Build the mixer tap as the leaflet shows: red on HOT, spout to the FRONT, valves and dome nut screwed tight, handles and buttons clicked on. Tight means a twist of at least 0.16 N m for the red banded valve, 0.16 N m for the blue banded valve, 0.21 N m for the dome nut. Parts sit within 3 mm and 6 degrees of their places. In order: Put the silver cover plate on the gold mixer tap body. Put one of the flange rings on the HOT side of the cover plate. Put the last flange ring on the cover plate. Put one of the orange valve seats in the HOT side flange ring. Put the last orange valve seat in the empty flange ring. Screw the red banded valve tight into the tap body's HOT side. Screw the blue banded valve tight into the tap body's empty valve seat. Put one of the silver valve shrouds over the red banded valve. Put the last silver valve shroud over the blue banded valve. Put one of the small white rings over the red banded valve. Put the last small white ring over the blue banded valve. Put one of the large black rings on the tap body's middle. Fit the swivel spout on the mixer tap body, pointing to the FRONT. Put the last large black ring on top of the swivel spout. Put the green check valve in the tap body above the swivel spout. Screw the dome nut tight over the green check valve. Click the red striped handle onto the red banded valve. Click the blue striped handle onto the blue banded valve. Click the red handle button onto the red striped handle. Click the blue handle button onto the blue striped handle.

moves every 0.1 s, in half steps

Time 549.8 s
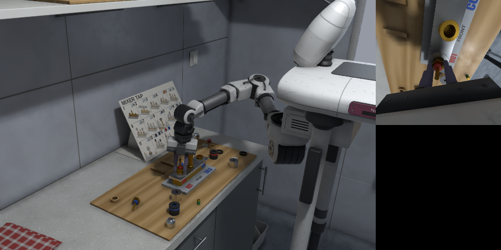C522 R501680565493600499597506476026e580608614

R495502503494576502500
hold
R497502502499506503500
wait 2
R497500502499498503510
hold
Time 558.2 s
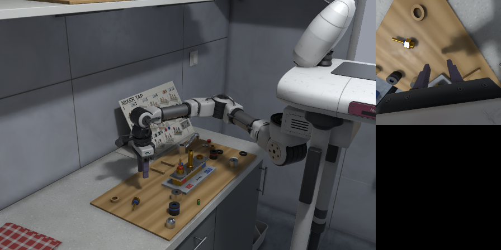C522 R466680557500600500454500589042e543627604

hold
R500500500
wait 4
R498490487507486500504
R496480472515470497500
R491478446528448491500
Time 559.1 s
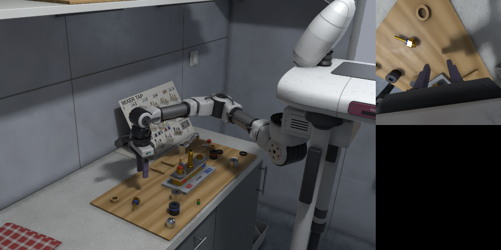C522 R466679555500600503449498586042e540624602

R489486428536430486500
R487496415541418478500e411440398
R486502416542418473500e413450385
R486510421540424469500e421470384
R488524431534436468500e436478389
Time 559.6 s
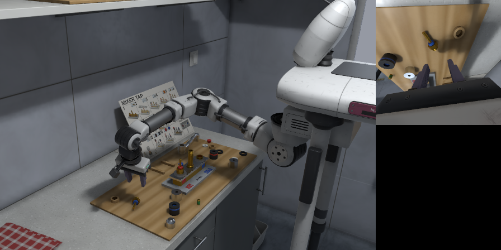C522 R462678535505592540405492530046e519613577

R494538458522460479500e459488424
R498546482
R501544497
R500534500
R500520500
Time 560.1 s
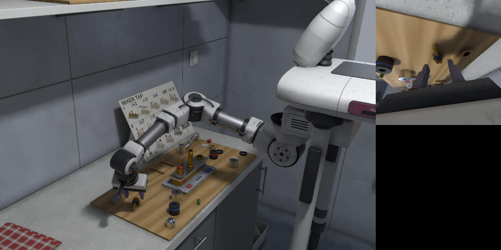C522 R461688529506587550401500512046e513614567

R500510500
R500504500500500500500
hold
hold
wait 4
R500508507500494500500
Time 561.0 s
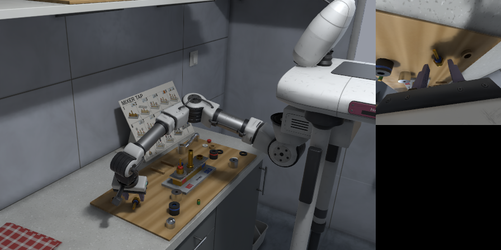C522 R461689529506587550401500512046e513615567

R500516512500488500500
R502518513
R499516510
R499518510
R500522512
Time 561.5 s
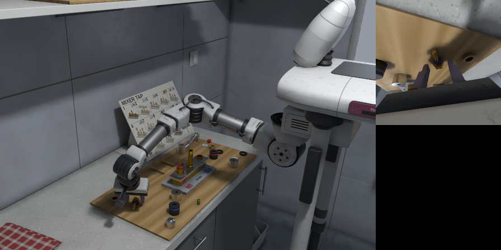C522 R461693532503587550400500507046e514616569

R502520513
R499516510
R501508504
hold
R500500500
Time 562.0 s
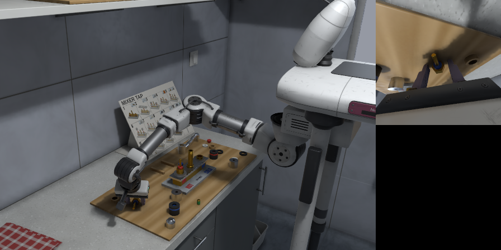C522 R462696534503587550400500507046e514618571

hold
R500500500500500500460
R500500500500500500460
R500500500500500500460
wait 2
R500500500500500500470
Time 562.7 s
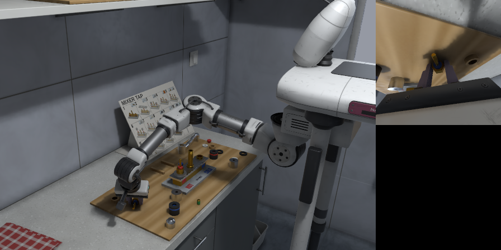C522 R462696534503587550400500507029e514618571

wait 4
R500484500
R500468500
R500458500
R500460500
R500474500
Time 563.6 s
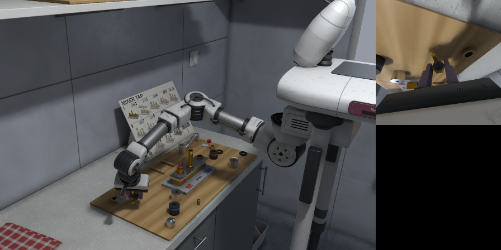C522 R462689534503587550400500507029e515614571

R501486502497500499500
R501494504494500499500
R499494506491500501500
R499494510484500501500
R498494516475500502500
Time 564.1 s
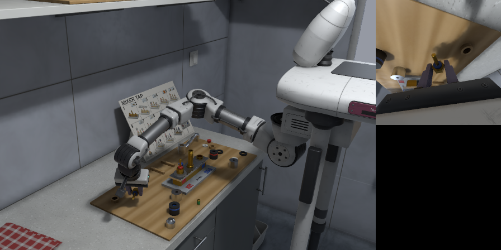C522 R462687535503590544400500507029e518613575

R497494521465500501500
R498494526458500501500
R496494531449500502500
R497496535440500503500
R498496540433500503500
